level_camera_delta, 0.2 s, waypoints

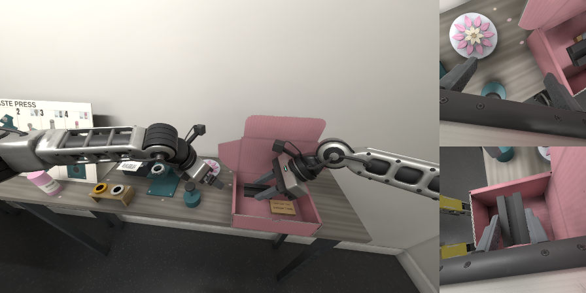R 117 374 258, -64 77 7, 12 0 99, 39. L -39 361 305, 38 87 33, 69 -3 -73, 109. Base. Head 6 39. Camera 473, 0 63 78, 100 0 0

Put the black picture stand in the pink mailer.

R499536501500500500485 L469514529498485505500 B500500500
